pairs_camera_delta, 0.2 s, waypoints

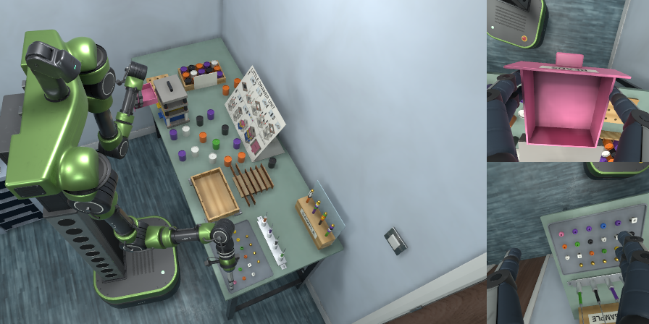R -68 425 1491, -7 53 85, -29 -82 49, 126, tips 0 -75 146, 12 74 147, -12 74 147. L -538 -328 1860, -18 57 80, -43 -78 45, 106, tips 0 61 146, 12 -62 147, -12 -62 147. Base. Camera 1669, 7 -53 -84

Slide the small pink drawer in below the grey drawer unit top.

R: position x=+0 y=-1 z=+0 rotation rx=-0.1 ry=-0.1 rz=+0.1 index index_x=+0 index_y=+0 index_z=+0 middle middle_x=+0 middle_y=+0 middle_z=+0 | L: position x=+1 y=+19 z=+32 rotation rx=+0.1 ry=-0.1 rz=+0.1 grip=-15 thumb thumb_x=+0 thumb_y=-19 thumb_z=+2 index index_x=+0 index_y=+17 index_z=+2 middle middle_x=+0 middle_y=+18 middle_z=+2 | base forward=+0 left=+1 turn_left=+0.0
